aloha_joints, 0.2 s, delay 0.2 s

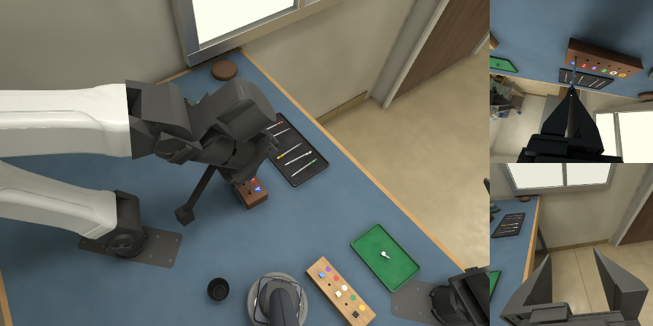R joints -65 1 143 59 22 55, 281 -368 879, 78 52 -34, 60 -78 18, 75. L joints 63 -29 135 38 102 15, 195 85 866, 44 -42 -79, 69 72 0, 4. Camera -71 34 1349, 51 11 -85, 20 -98 -1
[1.102, -0.508, 2.349, 0.672, 1.776, 0.270, 0.05, -1.137, 0.025, 2.492, 1.022, 0.380, 0.952, 1.00]

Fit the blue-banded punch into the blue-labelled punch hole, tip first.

[1.102, -0.507, 2.360, 0.658, 1.776, 0.270, 0.01, -1.137, 0.025, 2.492, 1.022, 0.380, 0.952, 1.00]
